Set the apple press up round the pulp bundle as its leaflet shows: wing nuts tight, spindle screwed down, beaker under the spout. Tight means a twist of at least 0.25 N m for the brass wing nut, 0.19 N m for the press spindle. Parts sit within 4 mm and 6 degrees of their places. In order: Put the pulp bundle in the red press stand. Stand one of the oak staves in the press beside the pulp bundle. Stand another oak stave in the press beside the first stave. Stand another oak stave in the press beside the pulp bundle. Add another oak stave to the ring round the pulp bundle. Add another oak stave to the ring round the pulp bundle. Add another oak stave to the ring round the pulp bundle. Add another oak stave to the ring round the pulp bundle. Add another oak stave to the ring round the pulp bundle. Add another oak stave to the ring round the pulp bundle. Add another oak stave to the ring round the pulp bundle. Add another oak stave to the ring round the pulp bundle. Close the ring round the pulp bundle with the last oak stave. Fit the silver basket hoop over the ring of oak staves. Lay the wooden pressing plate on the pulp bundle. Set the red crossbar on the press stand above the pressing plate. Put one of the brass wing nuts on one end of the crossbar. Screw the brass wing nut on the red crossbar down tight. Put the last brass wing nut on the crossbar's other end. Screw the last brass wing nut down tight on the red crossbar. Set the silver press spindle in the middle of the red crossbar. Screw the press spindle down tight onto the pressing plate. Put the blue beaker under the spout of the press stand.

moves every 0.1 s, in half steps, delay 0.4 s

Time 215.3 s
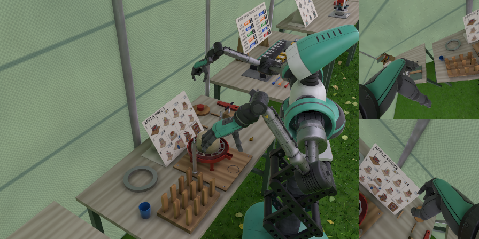C534 R522728686500600500407500537028t516518624i515577625m506543574r490540566l479539559e620716695 L531681473500600501598500478096t515512623i521394624m504394625r487393622l472396602e603698451

Lr502538446l506552457
Lr502513462l503525456
Ll500503475
Lr500500496l500500493
Lr500500498l501500498
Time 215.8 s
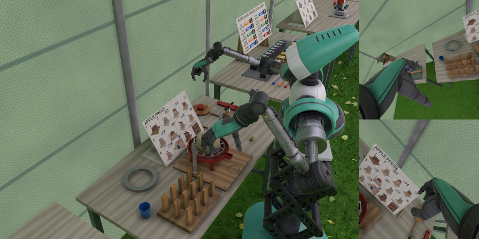C534 R522728686500600500407500537028t516518624i515577625m506543574r490540566l479539559e620716695 L531681474500600501598500478096t515512623i523395624m506394625r488447605l476437607e603698451

Ll501500498
Re500500500 Le492506503
Ll500500498
Le488512505
Ll500500499
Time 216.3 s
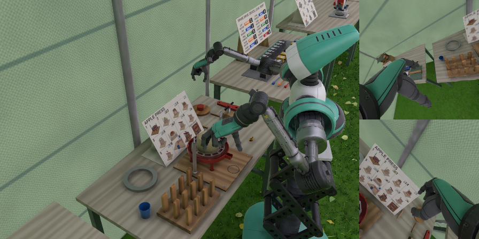C534 R522728686500600500407500537028t516518624i515577625m506543574r490540566l479539559e620716695 L530681474500600501598500478096t515512623i523394624m506394625r490460566l479462563e603698451

Ll500499499e486512505
L502502498e484512505
Le480518507
Le477516510
Le473516512
